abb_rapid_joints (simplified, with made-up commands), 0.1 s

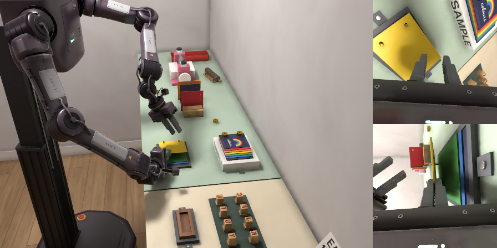R joints 24 29 -60 50 -31 49 93, 466 -70 50, 26 95 -19, 4 -21 -98, 2. L joints 73 14 -112 90 -46 -45 41, 496 -14 125, 52 -8 -85, 76 -41 50, 28. Torso joints 945. Base. Camera 620 -1291 913, -5 86 -51, 100 5 -2
T_ROB_R: MoveAbsJ [24.1,29.2,-60.1,49.6,-31.2,49.3,93.4], v10, fine, tool0;
T_ROB_R: g_MoveTo 1.7;
T_ROB_L: MoveAbsJ [72.9,14.0,-112.5,90.1,-46.3,-45.3,40.8], v10, fine, tool0;
T_ROB_L: g_MoveTo 27.7;
Set_torso [945.1];
Set_base [0.0,0.0,0.0];

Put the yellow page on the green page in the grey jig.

T_ROB_R: MoveAbsJ [24.1,29.2,-60.1,49.7,-31.2,49.3,93.4], v10, fine, tool0;
T_ROB_R: g_MoveTo 16.7;
Set_base [0.1,0.1,0.0];
